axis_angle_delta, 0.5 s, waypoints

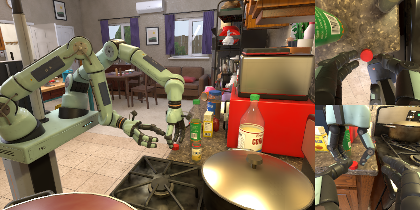R 650 62 78, 97 0 -26, 0 -100 0, 79, tips 0 -52 177, 15 50 178, -15 50 178. L 719 118 40, -1 0 -100, -17 -98 0, 49, tips 0 37 176, 15 -35 178, -15 -35 178. Camera 985 -756 497, -36 89 -28, 93 36 -3

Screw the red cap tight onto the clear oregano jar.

right position: 0.0 0.0 0.0; gripper: 7.9; thumb: 0.0 0.0 0.0; index: 0.0 0.0 0.0; middle: 0.0 0.0 0.0
left position: 0.0 0.0 -2.0; rotation: -0.14 -0.79 -0.60 0.6; gripper: 5.1; thumb: 0.0 0.1 0.0; index: 0.0 -0.1 0.0; middle: 0.0 -0.1 0.0
